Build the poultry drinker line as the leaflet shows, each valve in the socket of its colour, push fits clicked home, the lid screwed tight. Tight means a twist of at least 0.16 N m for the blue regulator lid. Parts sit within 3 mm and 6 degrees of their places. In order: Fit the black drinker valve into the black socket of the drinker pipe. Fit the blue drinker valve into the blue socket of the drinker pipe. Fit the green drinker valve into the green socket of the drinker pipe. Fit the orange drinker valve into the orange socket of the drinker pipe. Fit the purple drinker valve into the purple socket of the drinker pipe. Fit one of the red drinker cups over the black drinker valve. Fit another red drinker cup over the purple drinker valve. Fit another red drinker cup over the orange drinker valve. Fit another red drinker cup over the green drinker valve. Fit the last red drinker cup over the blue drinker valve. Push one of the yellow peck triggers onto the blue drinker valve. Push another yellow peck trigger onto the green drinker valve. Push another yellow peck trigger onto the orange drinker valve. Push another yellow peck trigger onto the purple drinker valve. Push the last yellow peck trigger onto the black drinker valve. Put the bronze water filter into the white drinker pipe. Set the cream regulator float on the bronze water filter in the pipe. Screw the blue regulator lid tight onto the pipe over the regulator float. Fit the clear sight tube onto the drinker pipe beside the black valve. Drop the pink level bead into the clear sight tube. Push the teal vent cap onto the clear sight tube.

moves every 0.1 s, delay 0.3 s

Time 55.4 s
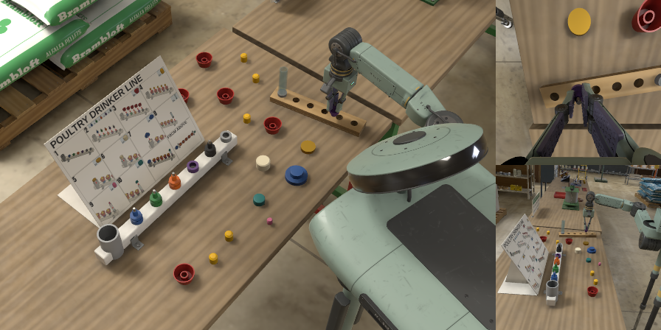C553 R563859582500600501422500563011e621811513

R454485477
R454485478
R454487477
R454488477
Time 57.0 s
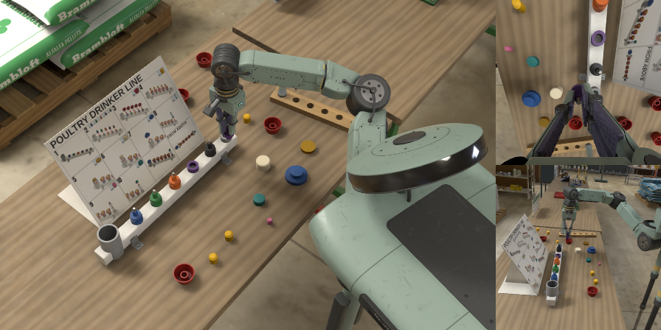C553 R483840541501600500422501563011e574793527

R467520484
R479524490
R490521495
R497515498
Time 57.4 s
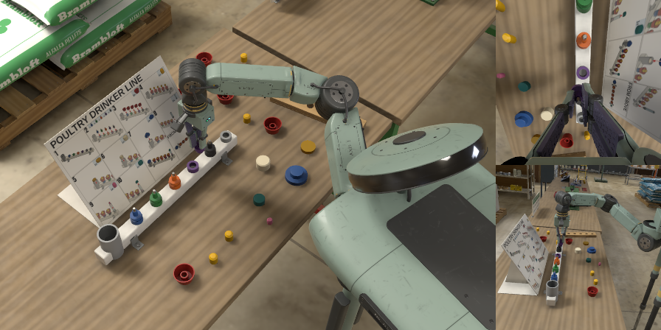C553 R464844531501600500422501563011e555797529

R500507499
hold
hold
R500506501
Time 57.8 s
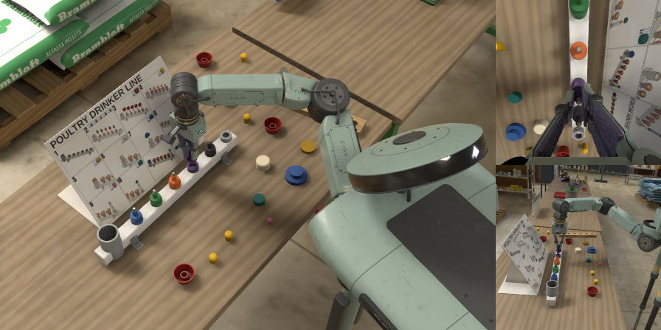C553 R460852529500600500422500563011e550800529

R500512501
R500514501
R500513500
R500512500
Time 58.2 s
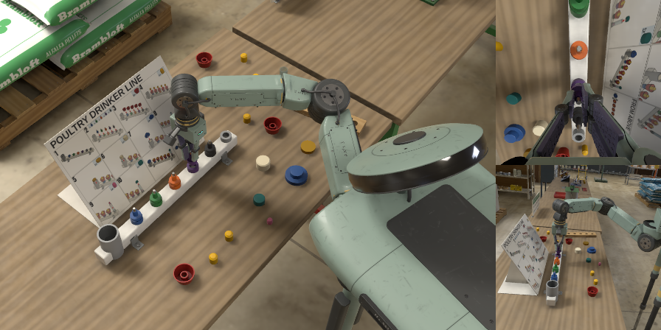C553 R460854529500600500422500563011e550801530

R500516500
R500517500
R500520500499499500500
R500521501
